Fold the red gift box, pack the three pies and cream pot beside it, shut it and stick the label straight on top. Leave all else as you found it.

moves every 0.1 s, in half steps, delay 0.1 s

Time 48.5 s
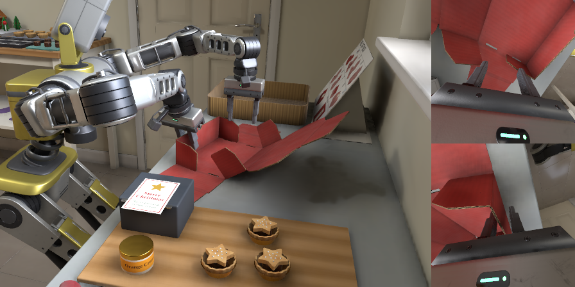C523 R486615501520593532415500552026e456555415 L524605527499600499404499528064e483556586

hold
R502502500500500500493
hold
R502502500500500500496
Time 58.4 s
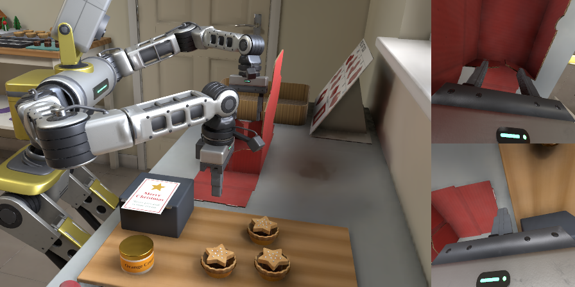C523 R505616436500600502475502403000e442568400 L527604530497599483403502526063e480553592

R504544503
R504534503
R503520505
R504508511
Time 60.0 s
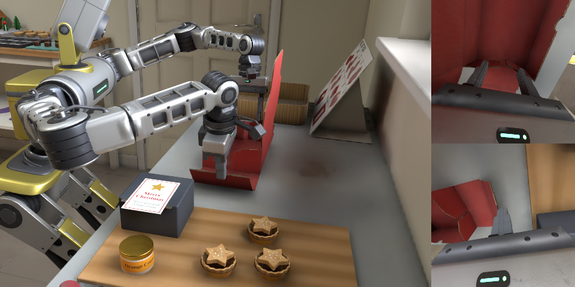C523 R508608447506597523474524406000e443568400 L527604530497599483403502526063e480553592

R514512542510500497500 L504526503
R511516532
R509500524498500498500
R506476515494500499500
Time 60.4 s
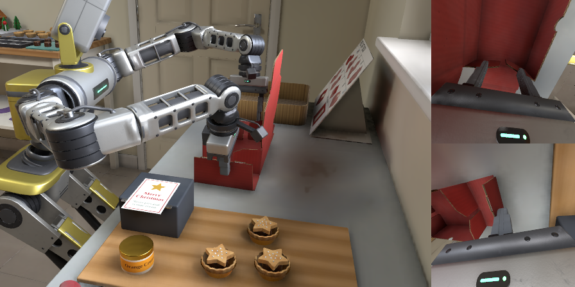C523 R510610454507596527475528407000e446568402 L527604530497599483403502526063e480553592

R509456522488500498500
R511450536484500500500
R517454553480502501500
R521462564476502500500
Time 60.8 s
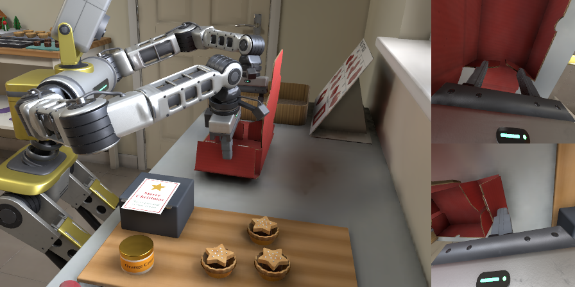C523 R512600462507598516474517405000e453562409 L527604530497599483403502526063e480553592

R522474572474500500500
R522486572473500502500
R515496549482500501500
R507502519
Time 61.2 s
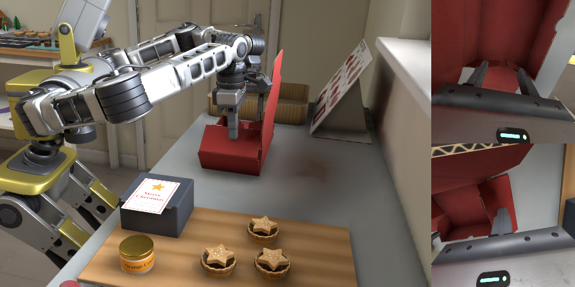C523 R515596475507600498474500403000e463555425 L527604530497598483403502526063e480553592

hold
hold
R504504501500500500540
R504504501500500500540
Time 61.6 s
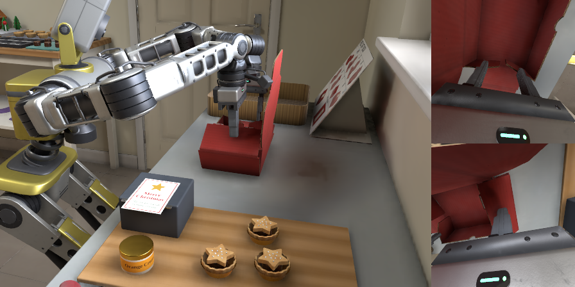C523 R515596475507600498474500403000e463555425 L527604530497598483403502526063e480553592

R504502501500500502540
R504502501500500502528
R502502500500500500500
hold
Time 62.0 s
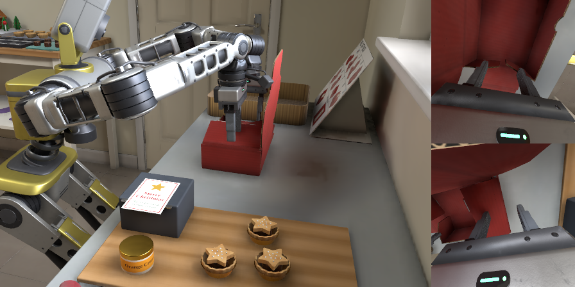C523 R515596475507600498474500403059e463555425 L527604530497598483403502526063e480553592

R502504500
R499524510498500498500
R495548519497500492500e501508496
R497562518495500481500
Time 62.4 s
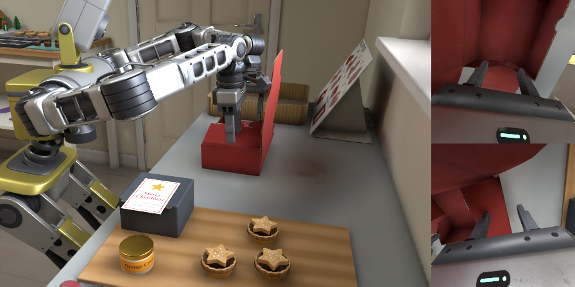C523 R515600477510599497474500403059e463555424 L527604530497598483403502526063e480553592

R503564508492500473500
R504562503491500466500
R504558499489500466500
R504546499490500470500
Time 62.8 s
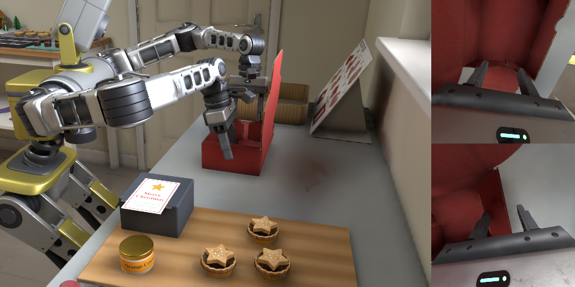C523 R515612479534594490474500403059e462559421 L527604530497598483403502526063e480553592

R506532499494500475500
R504518501496500485500
R502508500499500496500
hold
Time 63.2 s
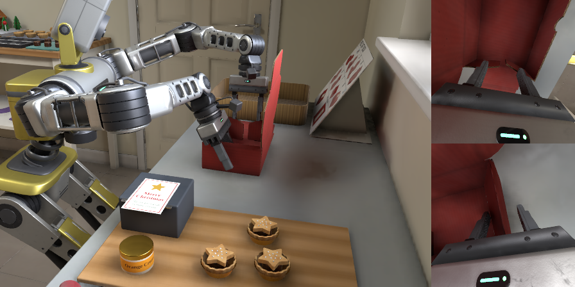C523 R515616479545588488474500404059e462560420 L527604530497598483403502526063e480553592

hold
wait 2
R504504499
hold
hold
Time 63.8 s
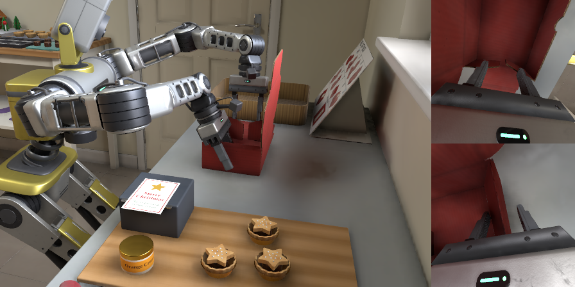C523 R515616478545589488474500403059e462560420 L527604530497598483403502526063e480553592

hold
R504504499500500500493
hold
R502504498498500500493
R502506498
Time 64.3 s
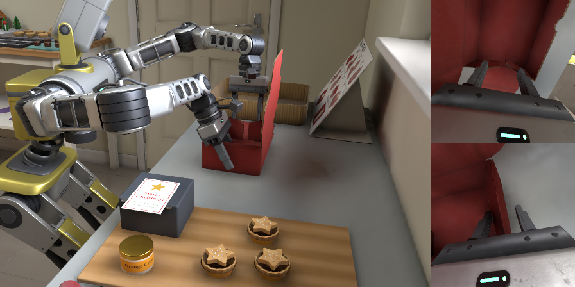C523 R516617479545588488474500403045e462560420 L527604530497598483403502526063e480553592

R502508498498500502493
R502510498
R503508496500502502493
hold
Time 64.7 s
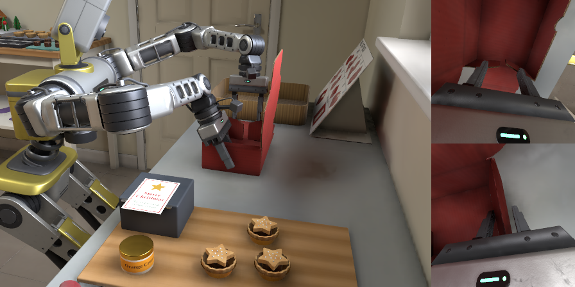C523 R516617479545589488474500403032e462561420 L527604530497598483403502526063e480553592

R503506494498500500493
hold
R501504494498500502493
R501504494498502502500
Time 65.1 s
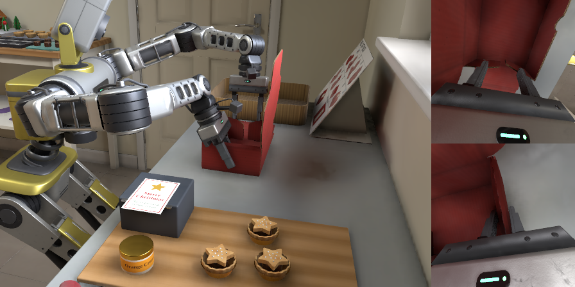C523 R516617479545589488474500403020e462561420 L527604530497598483403502526063e480553592

R503502496498502502493
hold
R504502501500500500494
hold
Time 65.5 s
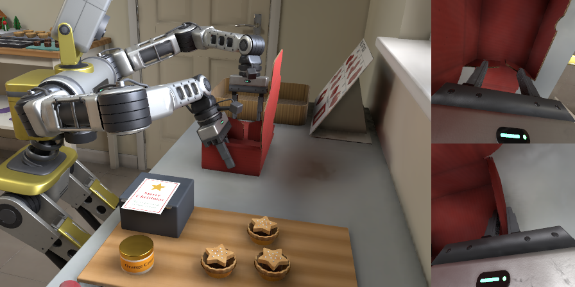C523 R515618478545589488474500404013e462561420 L527604530497598483403502526063e480553592

R504502503500500500495
hold
hold
R503502505498500500496
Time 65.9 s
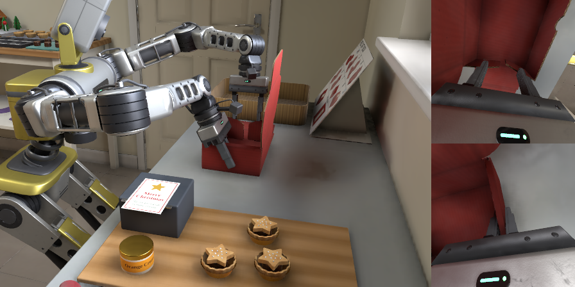C523 R515618478545589488474500404010e462561419 L527604530497599483403502526063e480553592

hold
hold
R505502507500500500500
R505502507500500500497
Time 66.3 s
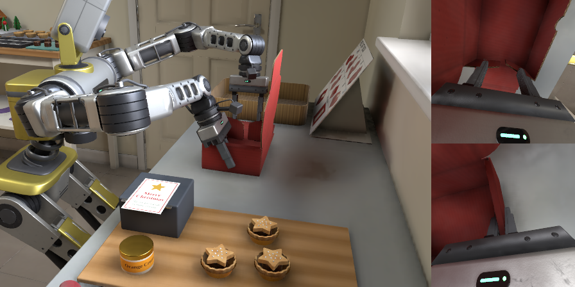C523 R515618478545589488474500404009e462561419 L528604530497599483403502526063e480553592

hold
hold
hold
hold
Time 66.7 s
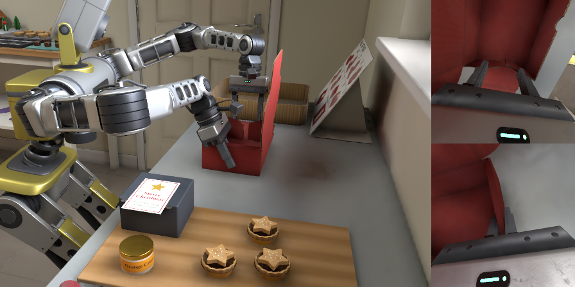C523 R515618478544589488474500404009e462561419 L528604530497599483403502526063e480553592

R503502505
hold
R504500503
hold
hold
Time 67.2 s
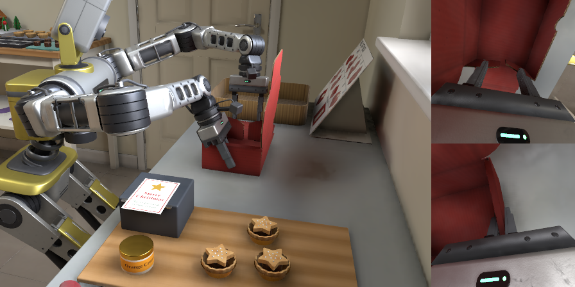C523 R515618478545589488474500403009e462561419 L528604530497598483403502526063e480553592

R502510502
R502520502
R502532500
R502544500
R502552500
R500558500499498504509
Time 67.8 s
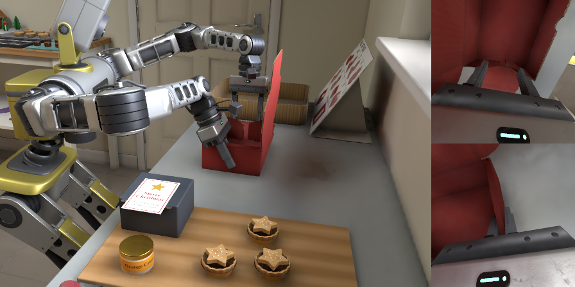C523 R516618478546588487474500403009e462561419 L528604530498598483403502526063e480554592

R500556500501500506500
R502548500
hold
hold
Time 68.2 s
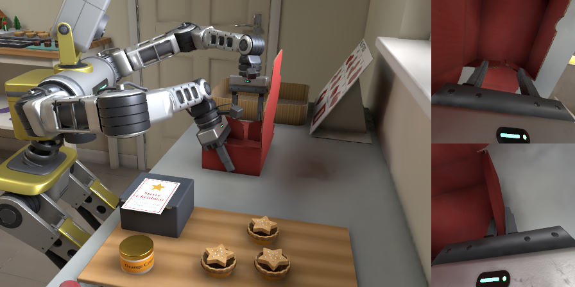C523 R515620478543589488474500404010e462562419 L527604530497598483403502526063e480554592

hold
hold
R506540499499498496516
hold
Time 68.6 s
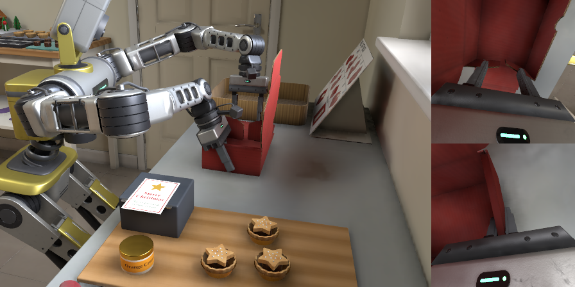C523 R515620478543589489474501403026e462562419 L527604530497598483403502526063e480554592

R505538495492500499500
R503540490486500500500
R504538488484500498500
R503538490484500498500
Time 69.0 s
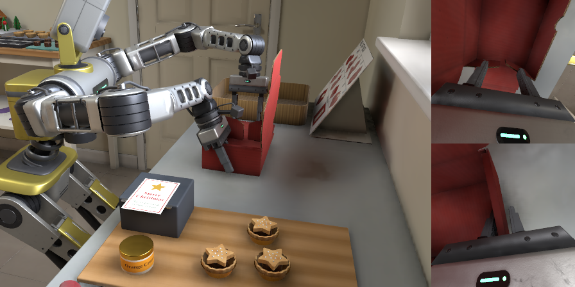C523 R515620477542590485475496403026e463562420 L527604530497598483403502526063e480554592

hold
R505536495
R507526497497502495500
R506516499501502494500e498498498
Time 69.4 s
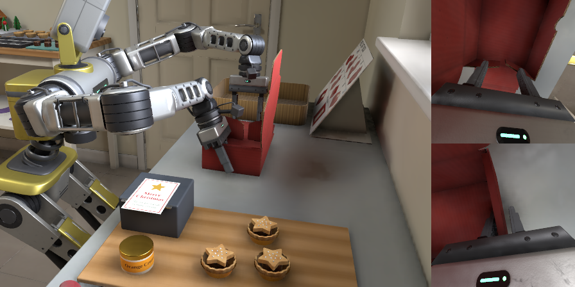C523 R515620477541590483475493403026e463561421 L527604530497598483403502526063e480554592

R508506503505502491500
R508500503507500491500
R508500503505500493500 L504526503502500502500
hold
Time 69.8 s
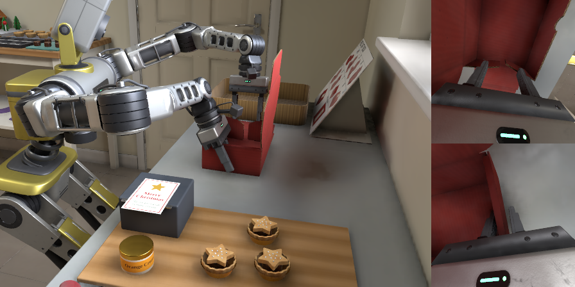C523 R515619478544589488475499403026e462561419 L527604530497598483403502526063e480554592

hold
R502504500500500500500
hold
hold
R502506500500500500474 L494492513504488503460e493486507
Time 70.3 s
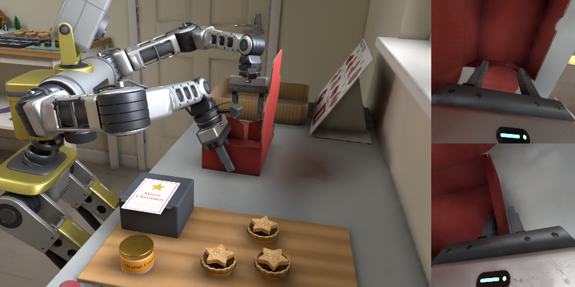C523 R515619478545589488474500403026e462561419 L527604530497598483403501526063e480553592

L486462526503474505460e481470521
L489456537503458505460e478468527
L498472544505444505460
L503492547505438505460
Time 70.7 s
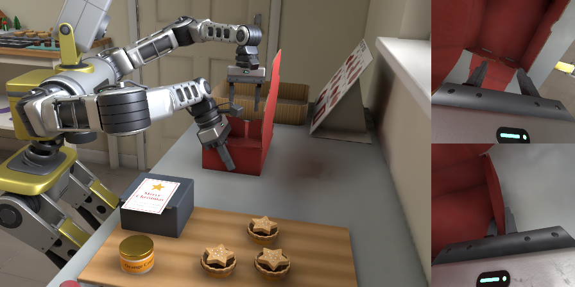C523 R516619478544589488475500403009e461561419 L525597537498599485400498497043e476548597

R501506496 L505500549505436505460
R490504486 L505502547507436505476e483486522
R477504474 L503502547507436505500e483484518
R470504469 L504502545505438505500e485488518
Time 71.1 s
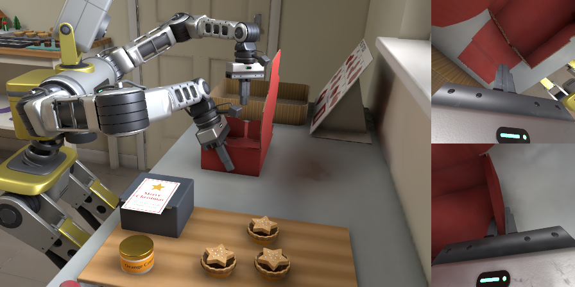C523 R513619475544589488474500403009e459561417 L526597547501599490413496451000e473545602

R470504467 L503506549505438505500
R470504467 L503510547507436505500
R468504467 L502518545507436505500
R468504469 L503536537505440505500e494502511
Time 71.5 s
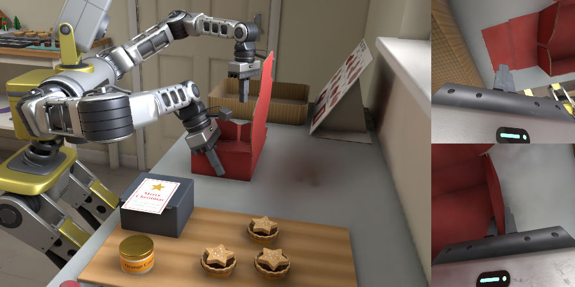C523 R507619469544589488474500403009e453562410 L527599557501600495445496417000e470544606

R470504471 L502554529505446505500e497506510
R483504481 L502568516504460503500e505514505
R493504491 L501570506502474502500
L500546500502486500500
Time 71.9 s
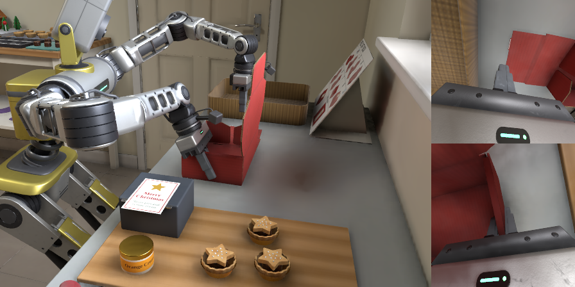C523 R503619465544589488474500403009e449562406 L527612561500600497473497404000e471547607

hold
L500500498500500500500
L500500500
L500504500
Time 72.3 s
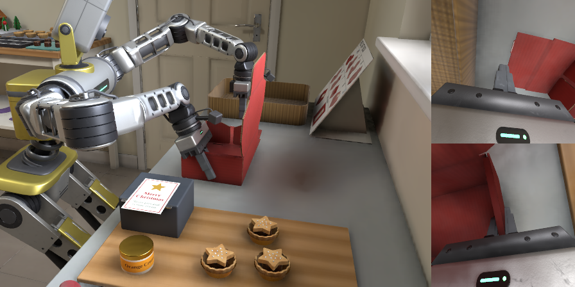C523 R503619465544589488474500403009e449562406 L527614561500600498475498403000e472548607

L502522500500502500500
L506542499
L504542499e512528504
L503530496e509526505
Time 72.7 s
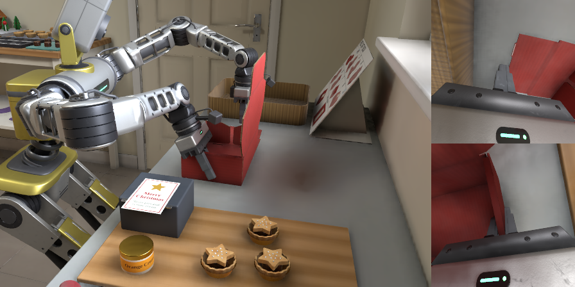C523 R503619465544589488474500403009e449562406 L527621561500600498474498403000e473552607

L499516494
L497506490
L496504487
L497502490
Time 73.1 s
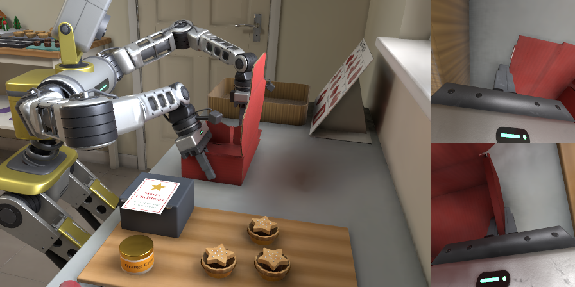C523 R503619465544589488474500403009e449562406 L527622560500600498474498403000e474553607

L497496492
L497484492
L497468490
L496456485496500501500
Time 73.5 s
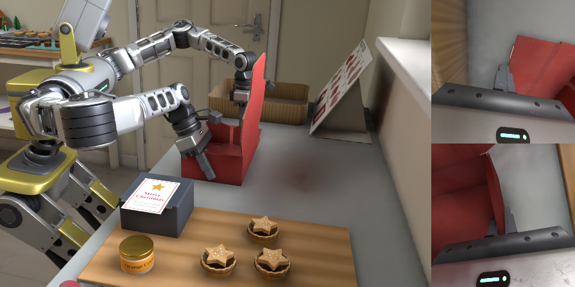C523 R503619464544589488474499403009e449562406 L527619559500600499475499403000e474552607

L494450475487502504500
L491452466479502505500
L488462458471500508500
L487476452469500508500e497508510
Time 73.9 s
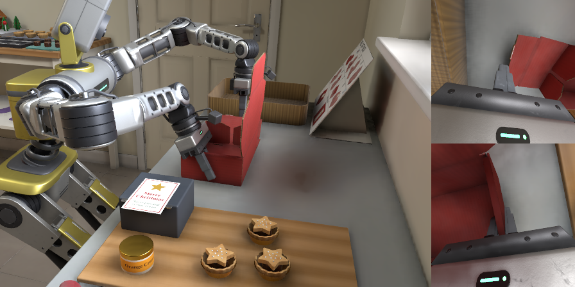C523 R503619464544589488474499403009e449562406 L526609554497599486475486404000e473551608

L485496449473502508500e502510502
L485510449481502505500
L488514458490500503500
L490512468
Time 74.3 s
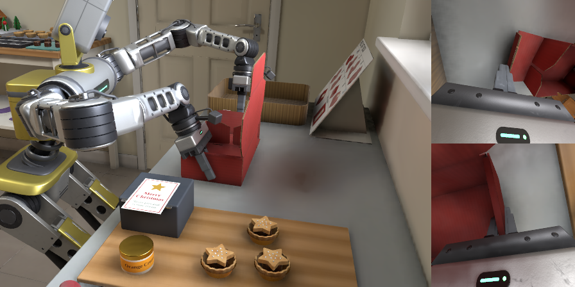C523 R503619464544589488474499403009e449562406 L523610545493596472475472407000e473553608

L495492479502500498500
L496470483507500495500
L494454475511498492500
L489448462516498490500
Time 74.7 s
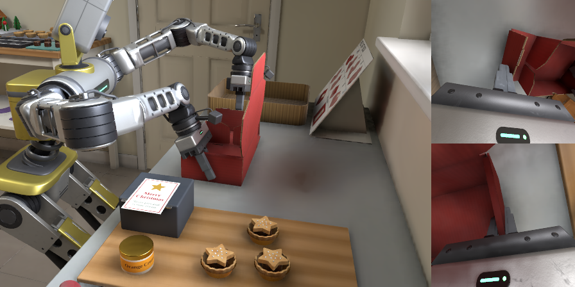C523 R503619464544589488474499403009e449562406 L522605540497597477475477406000e473549605

L486452445518500490500e500450443
L483460435520500489500e500450429
L482476429522498487500e502458419
L482488433522498489500e502468417
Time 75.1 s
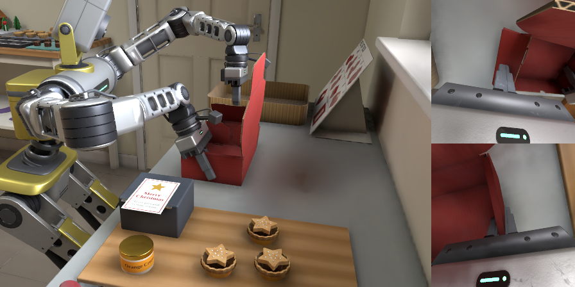C523 R503619465544589488474500403009e449562406 L518596527505600492474493404000e474539590

L488496456515500494500
hold
hold
hold
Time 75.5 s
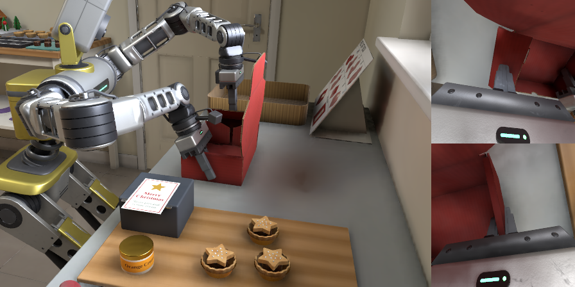C523 R503619465544589488474500403009e449562406 L517596522508600499474501403000e474537583

L500502500500500500540
L500502500500500500540
L500502500500500500540
hold
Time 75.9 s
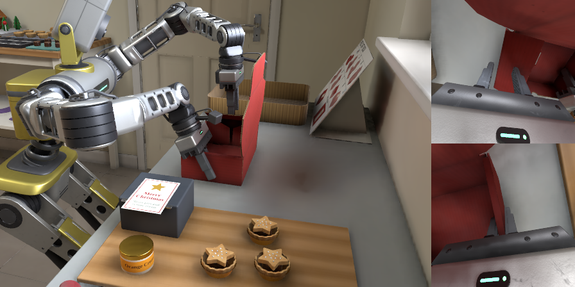C523 R503619465544589488475500403009e449562406 L517596522508600498474501403058e474537583

hold
L501518494499500496500
L498542486497500492500
L500560486497500481500
